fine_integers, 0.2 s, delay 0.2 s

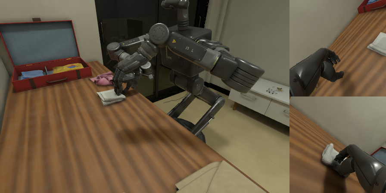R 482 -32 22, 53 -3 -85, 85 -4 53, 7, tips 16 34 125, 21 56 126, 4 56 126, -13 51 123, -28 50 109. L 549 215 193, 9 -3 -100, -93 35 -10, 34, tips 15 -22 124, 21 -71 126, 4 -71 125, -13 -72 122, -28 -74 109. Base. Camera 793 726 471, -47 -73 -51, -84 54 0
48179,-3196,2178,19481,18513,5313,704,1567,3394,12450,2140,5604,12611,364,5593,12592,-1315,5084,12258,-2767,5043,10949,54878,21466,19339,-17583,25294,-1245,3421,1491,-2189,12433,2115,-7123,12581,386,-7098,12531,-1253,-7155,12191,-2774,-7372,10939,0,0,0

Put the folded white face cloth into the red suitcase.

48936,-3307,5398,19448,18730,5289,0,1669,5335,11773,2046,4389,12201,440,4885,12290,-1236,4738,12100,-2708,4992,10934,54892,21467,19348,-17581,25285,-1256,3409,1498,-2197,12434,2067,-7190,12552,377,-7132,12568,-1226,-7105,12169,-2744,-7352,10948,-11,-3,-2
